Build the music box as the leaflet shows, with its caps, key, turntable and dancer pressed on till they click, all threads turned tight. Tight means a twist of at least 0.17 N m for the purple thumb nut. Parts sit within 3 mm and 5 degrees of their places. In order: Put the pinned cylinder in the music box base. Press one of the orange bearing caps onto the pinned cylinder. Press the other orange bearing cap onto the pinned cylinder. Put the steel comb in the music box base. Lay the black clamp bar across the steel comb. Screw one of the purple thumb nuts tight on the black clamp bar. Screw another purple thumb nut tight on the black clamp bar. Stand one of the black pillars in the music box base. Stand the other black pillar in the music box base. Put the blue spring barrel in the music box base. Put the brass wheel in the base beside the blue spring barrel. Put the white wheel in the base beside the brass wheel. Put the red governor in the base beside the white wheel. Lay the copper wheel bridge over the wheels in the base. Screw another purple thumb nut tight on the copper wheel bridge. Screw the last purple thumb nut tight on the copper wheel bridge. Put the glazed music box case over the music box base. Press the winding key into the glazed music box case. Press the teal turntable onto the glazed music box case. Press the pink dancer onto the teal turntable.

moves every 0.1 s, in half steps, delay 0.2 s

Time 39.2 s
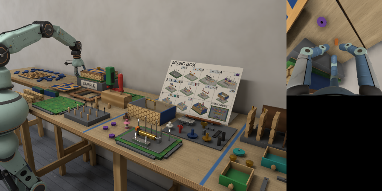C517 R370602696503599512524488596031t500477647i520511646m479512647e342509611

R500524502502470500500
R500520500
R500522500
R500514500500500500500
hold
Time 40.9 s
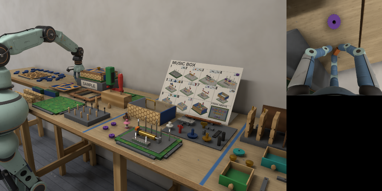C517 R370612696498599514484486598021t500486646i518510647m482510647e344515613

Rt500504500m501500500
Rt500504500m501500500
Rt500504500m500501500
Rt500501500i498499500m501499500
Rt500502498i494497497m505497497
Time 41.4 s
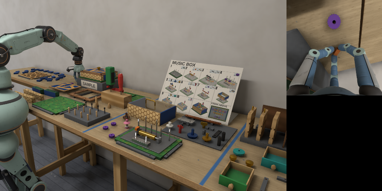C517 R370612696498599514484486598018t500492646i518510647m482510647e344515613

Rt500505497i490494496m510494496
Rt500506496i488494494m512494494
Rm511495495
hold
hold
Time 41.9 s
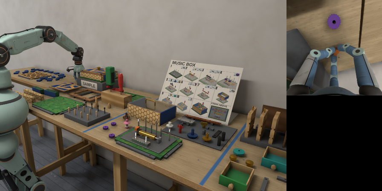C517 R370612696498599514484486598012t500495645i516508646m483508646e344515613

hold
hold
R500482500
R500460500
R500430498
R500408496
